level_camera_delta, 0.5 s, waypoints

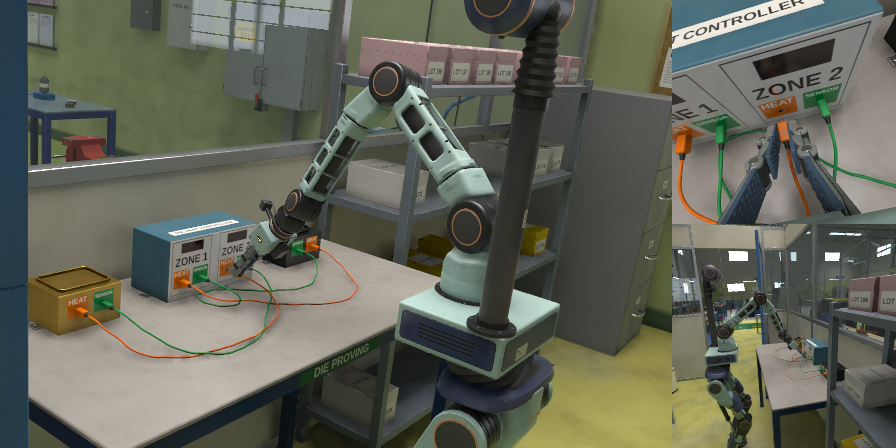R -177 632 1777, -53 75 41, 61 -1 80, 13. Base. Camera 1515, 3 27 96, 99 -11 0

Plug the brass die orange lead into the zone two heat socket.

R487499512500500500487 B500500500
